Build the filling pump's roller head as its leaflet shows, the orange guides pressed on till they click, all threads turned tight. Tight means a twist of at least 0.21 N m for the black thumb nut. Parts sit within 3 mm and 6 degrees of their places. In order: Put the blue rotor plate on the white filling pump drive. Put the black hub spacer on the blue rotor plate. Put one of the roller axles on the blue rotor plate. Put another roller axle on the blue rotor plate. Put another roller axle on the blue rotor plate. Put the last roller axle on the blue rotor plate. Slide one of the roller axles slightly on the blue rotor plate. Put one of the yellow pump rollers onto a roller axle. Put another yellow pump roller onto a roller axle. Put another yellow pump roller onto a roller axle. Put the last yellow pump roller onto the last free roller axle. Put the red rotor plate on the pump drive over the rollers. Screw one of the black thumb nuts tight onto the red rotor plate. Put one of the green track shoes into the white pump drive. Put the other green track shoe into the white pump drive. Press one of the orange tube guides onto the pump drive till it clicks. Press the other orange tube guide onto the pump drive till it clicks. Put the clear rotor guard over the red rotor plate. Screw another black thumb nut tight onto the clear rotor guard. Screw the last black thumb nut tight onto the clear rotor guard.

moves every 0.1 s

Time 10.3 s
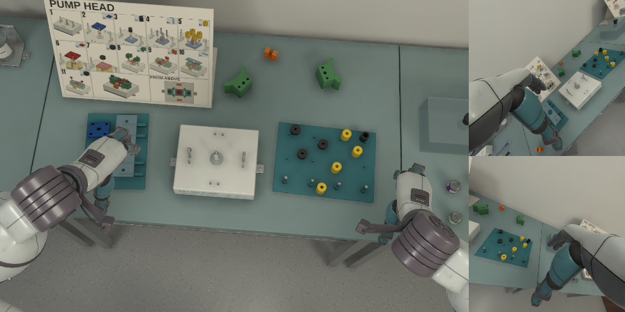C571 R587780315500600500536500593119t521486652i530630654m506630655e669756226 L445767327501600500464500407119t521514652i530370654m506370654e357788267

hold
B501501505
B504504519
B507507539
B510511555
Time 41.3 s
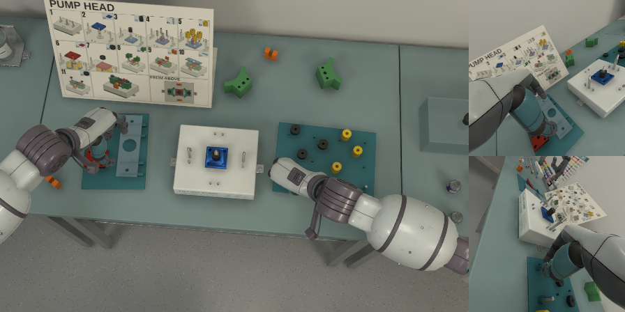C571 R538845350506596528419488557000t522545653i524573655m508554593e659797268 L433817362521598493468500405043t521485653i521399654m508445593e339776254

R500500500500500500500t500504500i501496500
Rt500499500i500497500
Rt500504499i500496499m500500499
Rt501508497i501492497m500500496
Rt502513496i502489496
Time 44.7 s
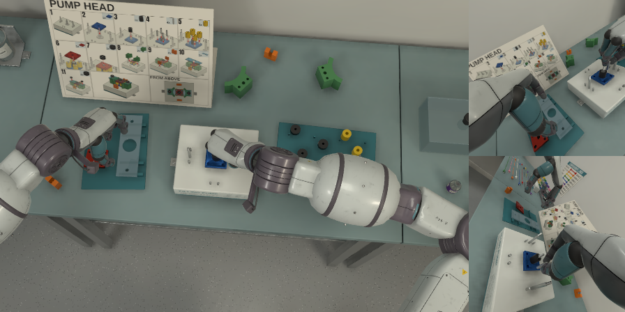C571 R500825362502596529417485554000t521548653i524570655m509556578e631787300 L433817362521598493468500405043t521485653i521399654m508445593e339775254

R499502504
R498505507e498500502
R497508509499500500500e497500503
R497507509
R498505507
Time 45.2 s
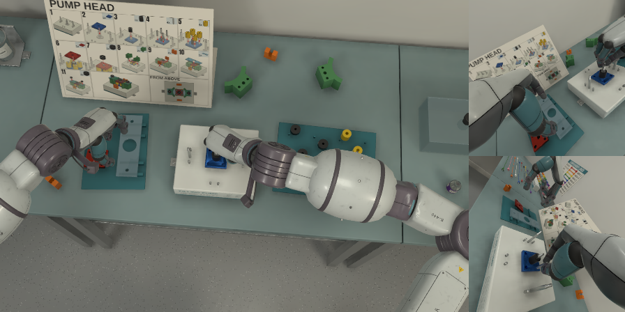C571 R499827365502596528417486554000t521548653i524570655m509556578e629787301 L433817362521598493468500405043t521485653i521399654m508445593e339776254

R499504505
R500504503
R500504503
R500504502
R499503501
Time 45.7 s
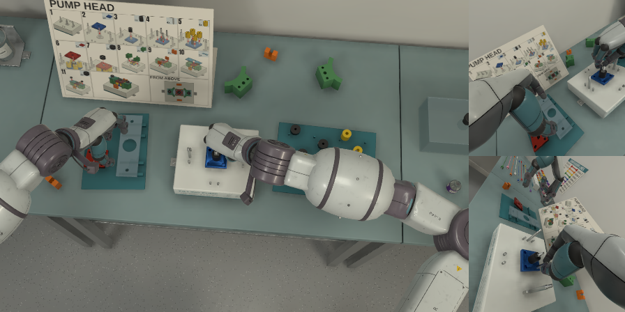C571 R499829367502596528417486555000t521548653i524570655m509556578e628789301 L433817362521598493468500405043t521485653i521399654m508445593e339776254

hold
R500501500
hold
hold
Rt503513496
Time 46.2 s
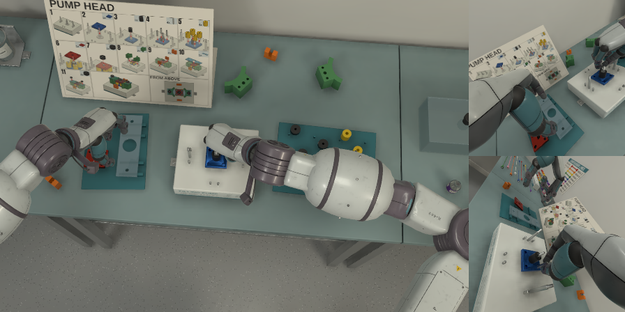C571 R499830367502596528417486555000t521548653i524570655m509556578e628789301 L433817362521598493468500405043t521485653i521399654m508445593e339776254

R500500499t502506498i501494498
R500501498t499500500i500499500
Rt499499500i500501500
hold
Rt500499500i500501500
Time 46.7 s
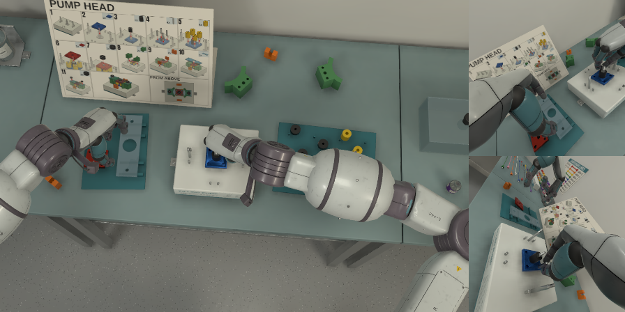C571 R499830366502596529417486555000t521545653i524572655m509556578e629789301 L433817362521598493468500405043t521485653i521399654m508445593e339776254

Ri500501500
Rt500495500i499505500m500500501
Rt500495500m500500502
Rm500499509
Ri500501500m500499506
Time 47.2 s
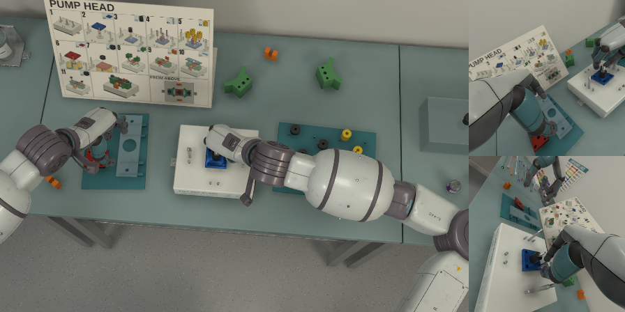C571 R499830366502596528417486555005t521541653i524576655m509555581e629789301 L433817362521598493468500405043t521485653i521399654m508445593e339776254

R500498500m500499509 L498500500
R500491500t501498500i500501500m500500506 L491499501
R501482499500501500500m500500506 L480498502
R503472498500506500500t500499500 L468497503
R506468497500512500500m500500502e499479499 L460497503
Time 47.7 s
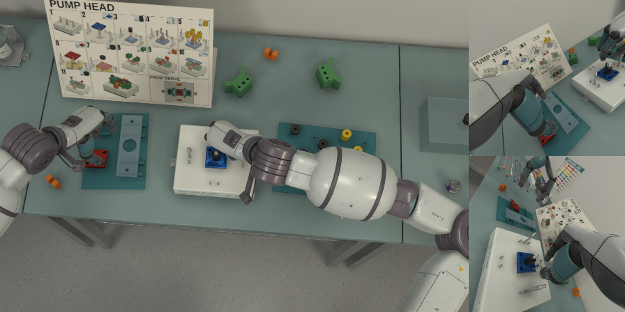C571 R500822366503596528420486559007t521539653i524578655m509554592e628786301 L424816363521598493468501405043t521485653i521399654m508445593e338778251

R514471494500517500500e502478496 L463497503
R524479491500521499500e506481493 L472498502
R535489488500525499500e509485490 L486499502
R542497487500530499500e511487489
R544504486500533499500e509490491
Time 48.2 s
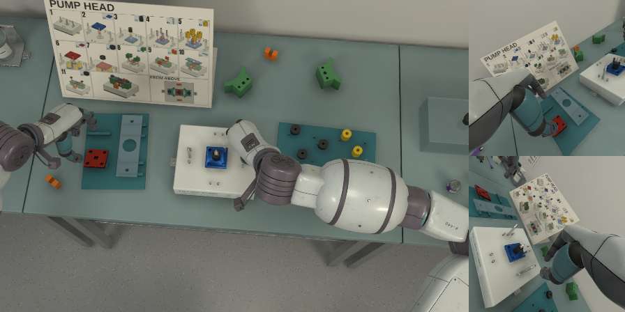C571 R515815360515596524452485586007t521539653i524578655m509554593e632778297 L414815364521597493468501405043t521485653i521399654m508445593e336781247

R544509486499535499500e504492495
R542512487499535499500e500495497
R541514487499535498500e498497501
R542515487499535498500e497499502 L500500500
R543517486499535498500e499491499
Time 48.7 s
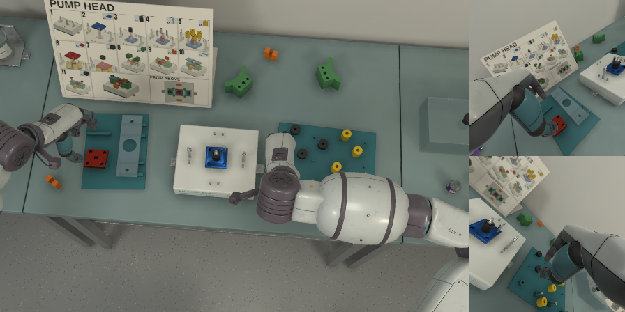C571 R537821353525596511509487599007t521539653i524578655m509554593e634776295 L414816364521598493468501405043t521485653i521399654m508445593e336781247

R544517487499534498500e499476495
R543516487498532498500e500465491
R539514488498527499500e501464488
R534513489499521499500e501470488
R526510492499515499500e502478490
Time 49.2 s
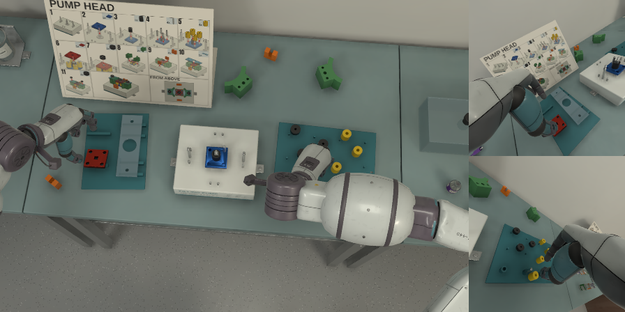C571 R557828346528596498553487584007t521539653i524578655m509554593e636763290 L414816364521598493468501405043t521485653i521399654m508445593e336781247

R517506495499509499500e501487494
R509503498499505499500e501493497
Re499497500
R500501500
hold
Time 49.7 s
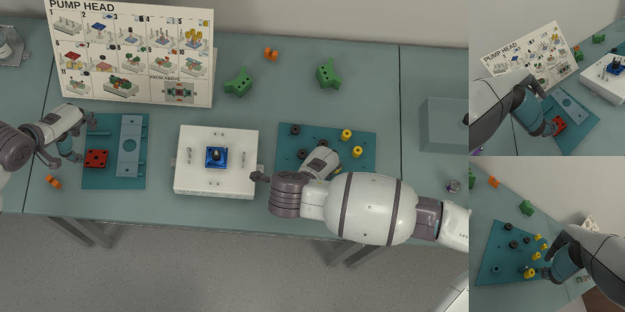C571 R560829345528596495558487581007t521539653i524578655m509554593e636759288 L414816364521598493468501405043t521485653i521399654m508445593e336781247

hold
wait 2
R497507502
R493515505
R491524507e492509512
R491527507e490502511
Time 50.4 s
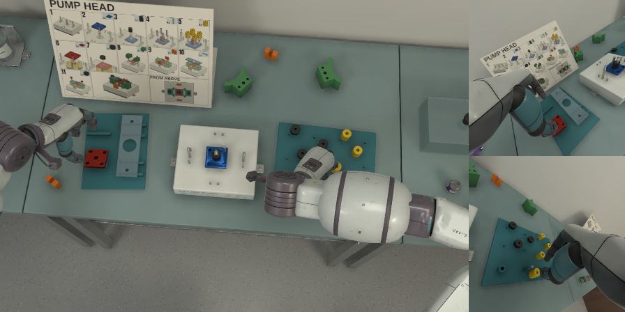C571 R558835347528596494558488581007t521539653i524578655m509554593e634762291 L414816364521598493468501405043t521485653i521399654m508445593e336781247

R494526505e489494508
R496521502e491495506
R498515500500500501500e497501503
R499511500
hold
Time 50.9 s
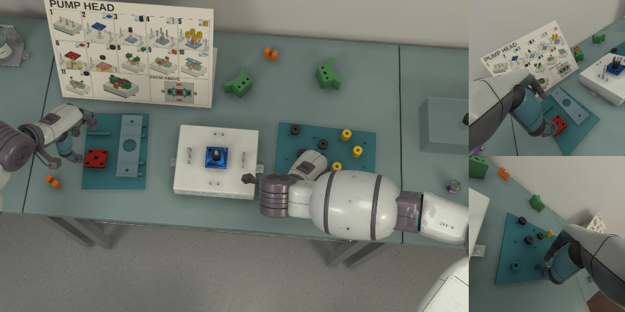C571 R556844348528596494558488581007t521539653i524578655m509554593e630761294 L414816364521598493468501405043t521485653i521399654m508445593e336781247

hold
hold
hold
hold
Rt500504500i500496500
Rt500505500i500495500
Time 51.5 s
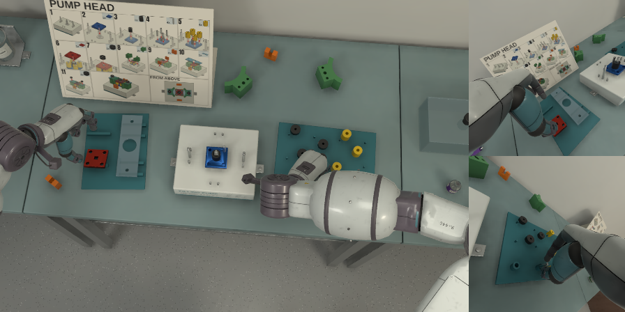C571 R556845348527596494558488581004t521541653i524576655m509554593e630762294 L414816364521598493468501405043t521485653i521399654m508445593e336781247

Rt500505500i501494500
R500500500500499500500t500505500i501494500
Rt500504500i501494500
R500500500500500500500t500505500i501494500
Rt500503499i500496499
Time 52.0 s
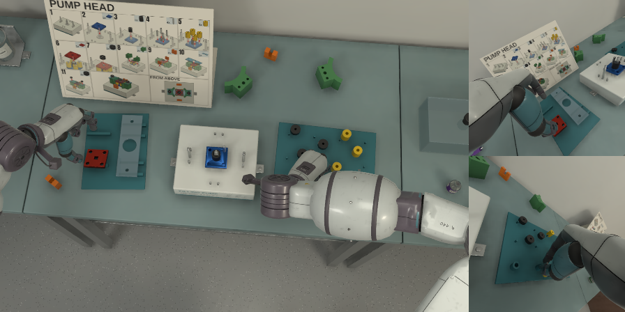C571 R556845348527596495557488581000t521545654i525570656m509554593e630762294 L414816364521598493468501405043t521485653i521399654m508445593e336781247

Rt501508497i501491496m500500497
Rt502513495i502487494m500499496
Rt502514495i503487495
Rt502514495i503486495m500500496
R500499500m500500496
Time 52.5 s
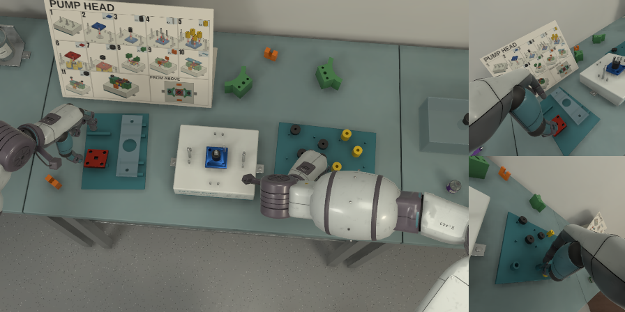C571 R556845348527596494557488581000t521547653i526569655m509554588e630762294 L414816364521598493468501405043t521485653i521399654m508445593e336781247

R500497500m500500496
R500493500t502513496i501486495m500500496
R500490500
R500487500m500500496
R500483500
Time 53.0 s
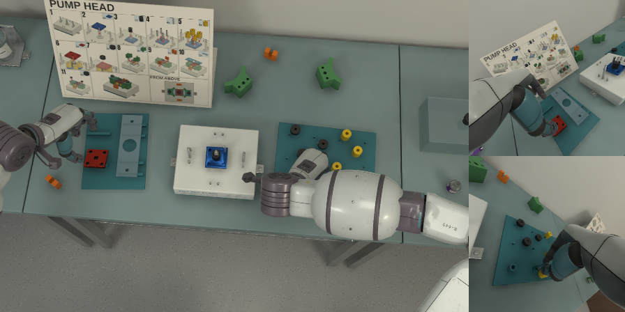C571 R556841348527596495557488581000t521547653i525569655m509554582e631760293 L414816364521598493468501405043t521485653i521399654m508445593e336781247

R493478502500501500500m500501497e493486500
R482474505500502500500e483483507
R468471508500502499500e470482516
R457469511500503499500m500501499e460483522
R450468514500504499500e451475522
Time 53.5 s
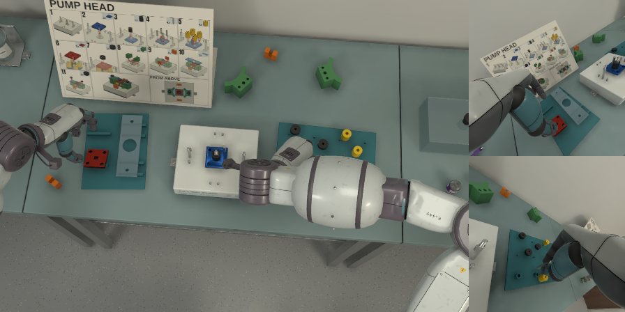C571 R545828351528596494560488579000t521546653i525569655m509555580e620753298 L414816364521598493468500405043t521485653i521399654m508445593e336781247

R448467515501505500500e442464517
R447467514501505500500e442466514
R447466513501505500500e444475513
R447469514501505500500e445485514
R447472515501505500500e444489513
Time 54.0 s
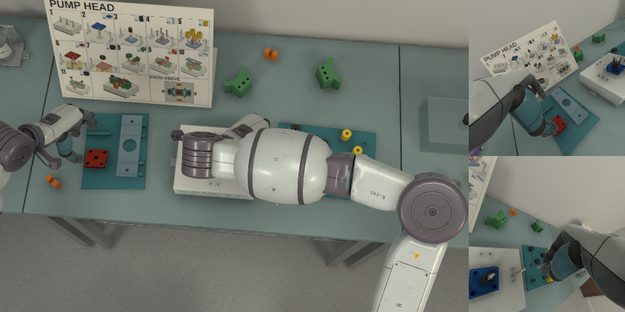C571 R516810359527596493567486573000t521547653i525569655m509556579e592739306 L414816364521598493468500405043t521485653i521399654m508445593e336781247

R447479515501505500500e444494512
R449487514501504500500e445498511
R455500512501503500500e451505511
R463511510501503500500e460509510
R473525508e467509508
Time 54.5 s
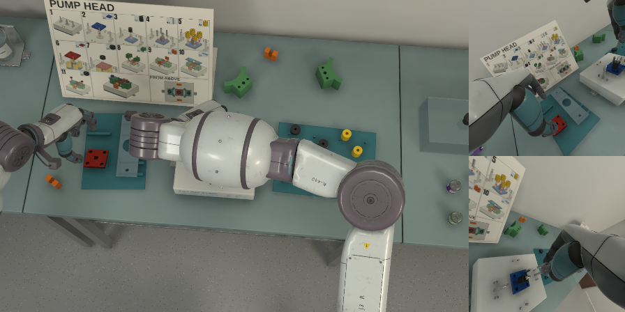C571 R493809365527596491572486568000t521547653i525569655m509556579e566739312 L414816364521598493468500405043t521485653i521399654m508445593e336781247

R482533506501502500500e471502503
R490536503501502500500e480506504
R495533501e490512506
R499526501e496512506
R500519500
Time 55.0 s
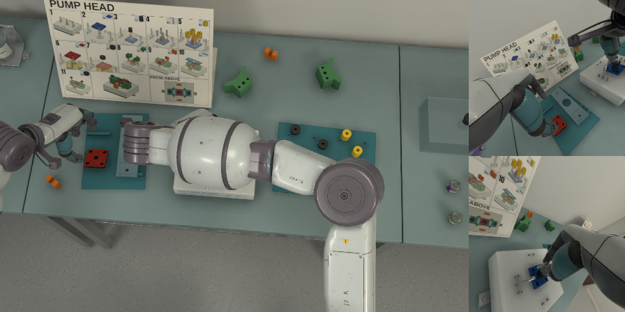C571 R489825367527596491574485566000t521547653i525569655m509556579e557744314 L414816364521598493468500405043t521485653i521399654m508445593e336781247

R500510500
hold
hold
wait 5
R498502500
R496505500
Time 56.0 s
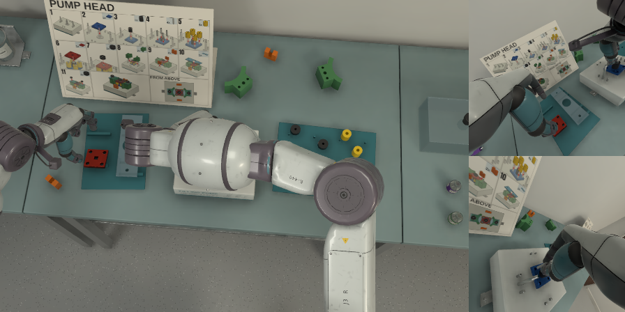C571 R488826366527596492574485566000t521547653i525569655m509556579e557745315 L414816364521598493468501405043t521485653i521399654m508445593e336781247

R498506500
R501505501500501500500
R504503501
R504503500
R502503500
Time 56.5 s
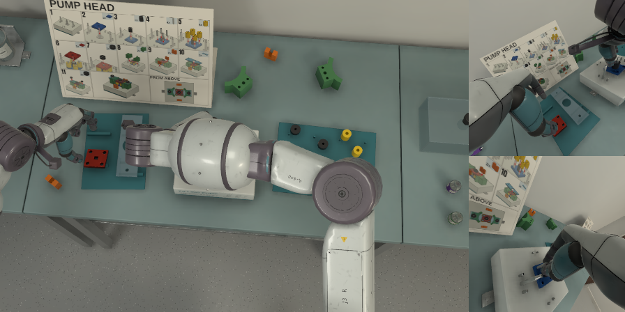C571 R489829367527596491574485565000t521547653i525569655m509556579e557747316 L414816364521598493468501405043t521485653i521399654m508445593e336781247

R500504500
hold
R500502500
hold
hold
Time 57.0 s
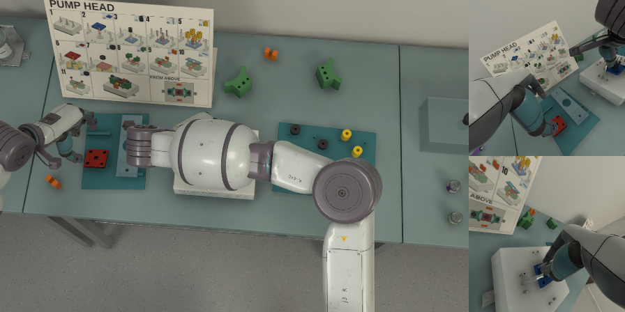C571 R489830367527596491574485565000t521547653i525569655m509556579e557747316 L414816364521598493468501405043t521485653i521399654m508445593e336781247

R499500500t503510497i502490497
R498502500t501503499i501497499
Rt500499500i500501500
hold
Rt500499500
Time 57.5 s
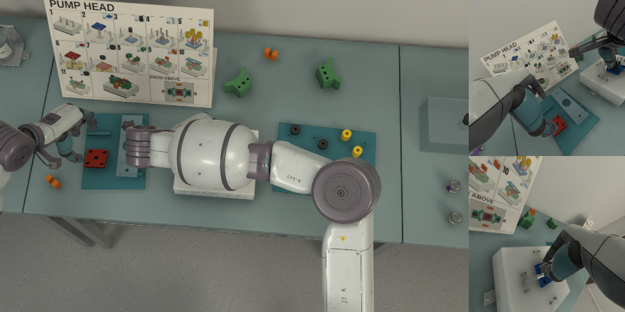C571 R488830367527596491574485565000t521545653i525570655m509556579e557748316 L414816364521598493468501405043t521485653i521399654m508445593e336781247

Rt500499500i500501500
Rt500497500i499503500
Rt500495500i499506500m500499503
Rm500498505
Rt500498500m500499509
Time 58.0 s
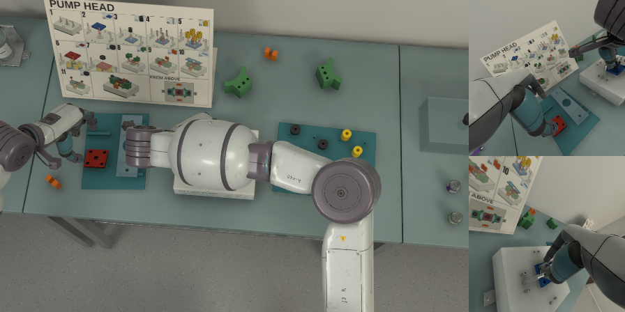C571 R488830367527596491574485565004t521540653i524575655m509555582e557748316 L414816364521598493468501405043t521485653i521399654m508445593e336781247

R500495500t501499500i500502500m500500508
R500486500
R502476499t500499500m500500503
R506469498m500500503e506482492
R514468496e512479490
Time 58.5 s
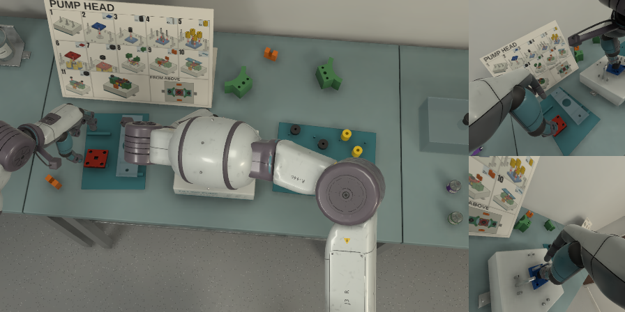C571 R489824366527596491574485565006t522539653i524577655m509554590e558743314 L414816364521598493468501405043t521485653i521399654m508445593e336781247

R523472494m500500502
R536481490499501500500
R548489487m500500501e547488488
R557498485e554492487
R560505484499501500500e556497486
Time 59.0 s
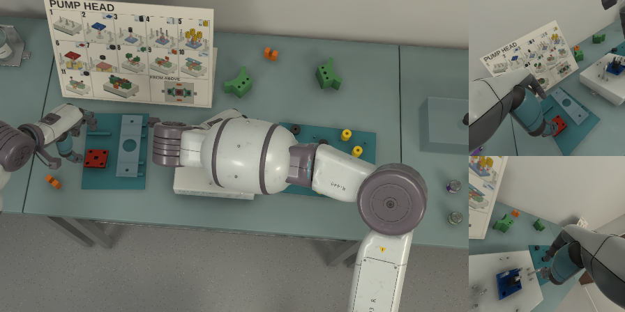C571 R509814361527596491575485565006t521539653i524577655m509554593e578736308 L414816364521597493468501405043t521485653i521399654m508445593e336781247

R559509484e556501485
R558513484498501500500e554503483
R558514484e553504481
R558515484498501500500e553506479
R558515484e552508477
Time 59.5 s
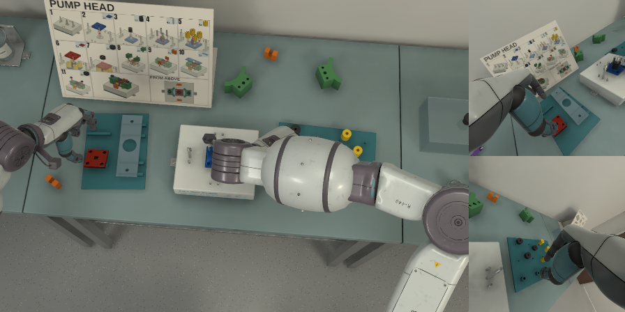C571 R535819354526596489575487565006t521539653i524577655m509554593e606738299 L414816364521597493468501405043t521485653i521399654m508445593e336781247

R558515484499501500500e551510475
R557515484e551511472
R555514485499501500500e546511471
R549513487e540512473
R541510489e532510476
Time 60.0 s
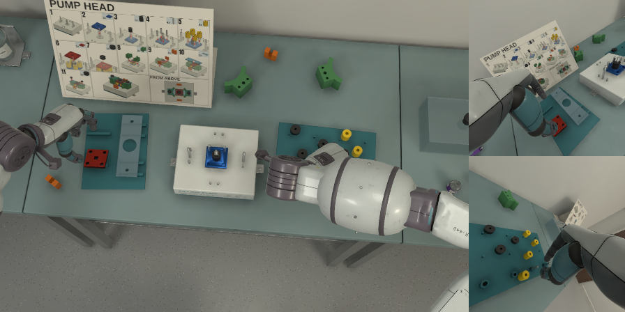C571 R566827345525596488576488564006t521539653i524577655m509554593e630743285 L414816364521598493468501405043t521485653i521399654m508445593e336781247

R531508491
R521506494
R512503497
hold
R501500500500501500500
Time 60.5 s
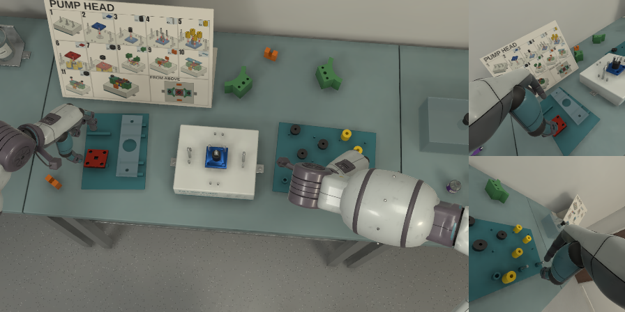C571 R576830342525596487576488564006t521539653i524577655m509554593e639746279 L414816364521598493468501405043t521485653i521399654m508445593e336781247

hold
hold
hold
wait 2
R497507503
R495514507
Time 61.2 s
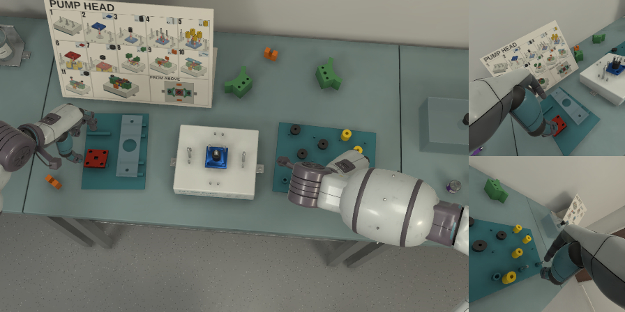C571 R576830343525596487577488563006t521539653i524577655m509554593e638747279 L414816364521598493468501405043t521485653i521399654m508445593e336781247

R493522509e491507514
R493526509e490508515
R495525506
R498522503
R499515501
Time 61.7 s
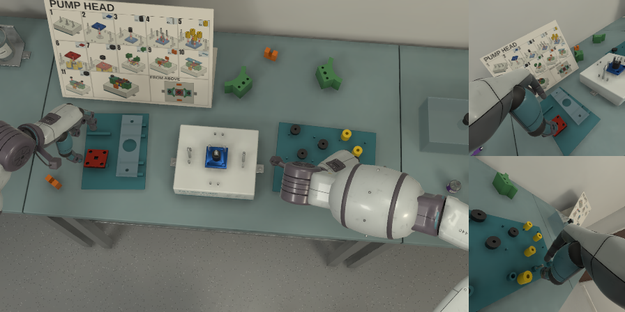C571 R573842346525596487577488563006t521539653i524577655m509554593e634751286 L414816364521598493468501405043t521485653i521399654m508445593e336781247

R500511500
hold
R500502500
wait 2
Rt500502500i500496500
Rt500504500i500495500
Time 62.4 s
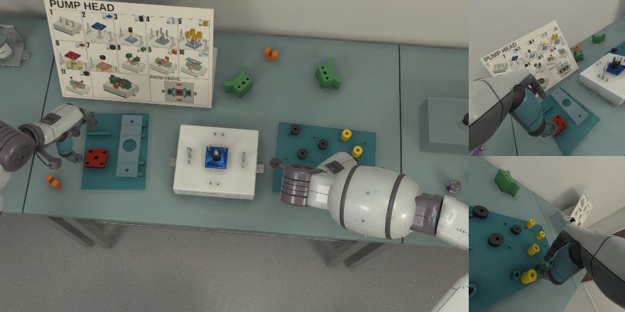C571 R573845346525596487577488563006t521539653i524577655m509554593e634753287 L414816364521598493468501405043t521485653i521399654m508445593e336781247

Ri500494500
R500500500500499500500t500504500i501494500
Rt500503500i501494500
R500500500500500500500t500503500i501494500
Rt500501500i500497499
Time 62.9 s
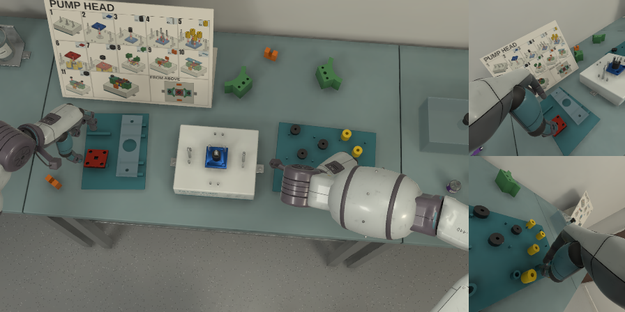C571 R573845346525596487576488564000t521544653i525569656m509554593e634753287 L414816364521598493468501405043t521485653i521399654m508445593e336781247

Rt501506498i501492497m500500498
Rt501512496i502487494m500499496
Rt502515495i502489495
Rt502519495i502487495m500500496
R500498500i502485495m500500496
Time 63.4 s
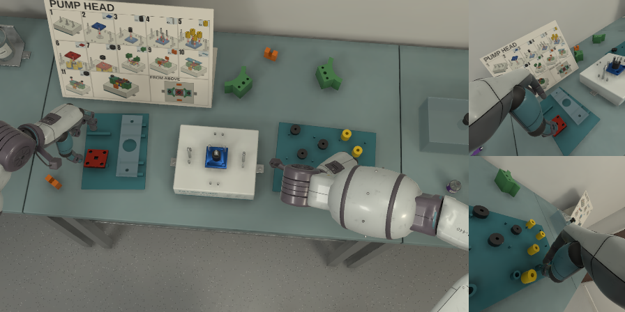C571 R573845346525596487576488563000t521545653i525567655m509554589e634753287 L414816364521598493468501405043t521485653i521399654m508445593e336781247

R500496500t502511498i502488497m500500496
R500493500t502506499i502490498m500500496
R500491500m500500496
R499487500m500500496e499491496
R499483499t502509497m500501497e499489495
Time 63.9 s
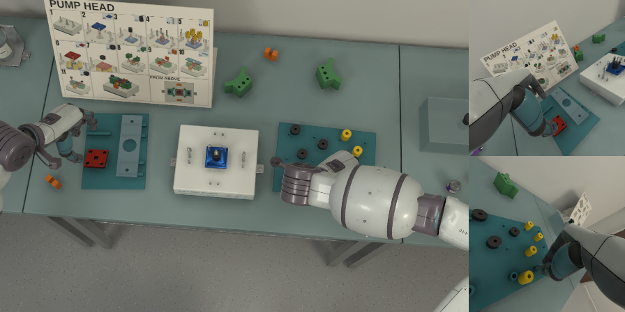C571 R573841346525596487576488563000t521544654i525566656m509554582e634751286 L414816364521598493468501405043t521485653i521399654m508445593e336781247

R492480497e495488498
R481481492e489488504
R466485486t503511497i500494498m500501499e478487513
R452487481500499499500e467487521
R443489479t503512497i501492498e458487526
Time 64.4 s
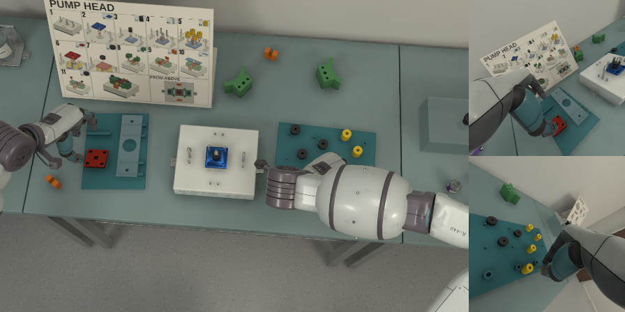C571 R561832341525596488576488564000t521543654i525566655m509555580e627745289 L415816364521598493468500405043t521485653i521399654m508445593e336781247

R439489479t503514496i501491497m500500499e452486527
R438489485500500500500t503515496i501490497e447487527
R437489494500499500500t503515495i502486495e444489526
R438489505500499499500t503515495i503484494e442492525
R439489516t503515495i503483494e442494522
